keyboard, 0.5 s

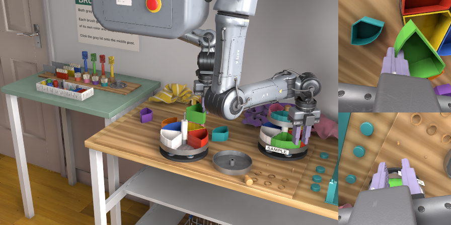R 466 687 1303, 0 100 1, -98 0 -19, 24. L 151 682 1551, 0 100 0, -100 0 -8, 2. Base. Camera 830, 0 41 91, 100 -1 0

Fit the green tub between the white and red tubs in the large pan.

L> d22 r6 s60 e21 x2
